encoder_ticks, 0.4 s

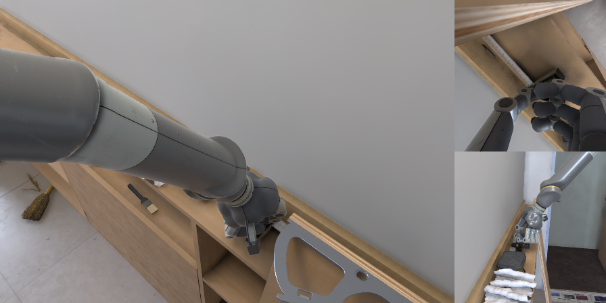R joints -65 39 20 106 -56 13 -106, 155 662 42, 4 49 -87, -62 -67 -41, 0, tips 0 9 173, 30 14 132, 0 15 132, -30 14 132. Torso joints 851. Camera 433 315 683, -54 45 -71, 64 77 0
1308,2487,2277,3257,1408,2194,838,0,0,9,173,30,14,132,0,15,132,-30,14,132,851

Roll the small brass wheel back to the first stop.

1182,2498,2224,3192,1352,2383,810,0,0,1,175,30,14,132,0,15,132,-30,14,133,852
